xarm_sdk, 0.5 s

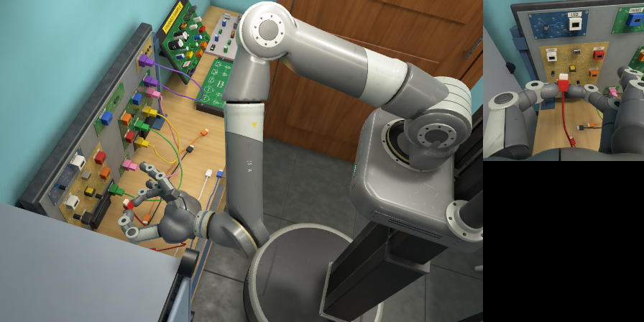R 621 305 1112, 96 0 -28, -3 -99 -10, 13, tips 0 -20 158, 30 99 174, 0 16 160, -30 96 175. Base. Camera 342 651 1946, 8 -56 -83, -95 -31 11
arm.set_servo_cartesian([621.5, 304.7, 1112.2, -160.3, -73.0, -20.7])
arm.set_gripper_position(73)
arm.move_thumb(0.0, -19.9, 157.6)
arm.move_index(30.3, 99.4, 174.3)
arm.move_middle(0.0, 16.4, 159.9)
arm.move_ring(-30.3, 96.3, 175.5)
base.move(0.0, 0.0, 0.0)

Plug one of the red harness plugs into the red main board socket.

arm.set_servo_cartesian([665.8, 253.5, 1035.6, -92.5, -86.1, -105.8])
arm.set_gripper_position(0)
arm.move_thumb(0.0, -15.7, 155.6)
arm.move_index(30.3, 95.1, 175.9)
arm.move_middle(0.0, 9.1, 156.5)
arm.move_ring(-30.3, 94.6, 175.9)
base.move(-0.1, 0.0, 0.0)
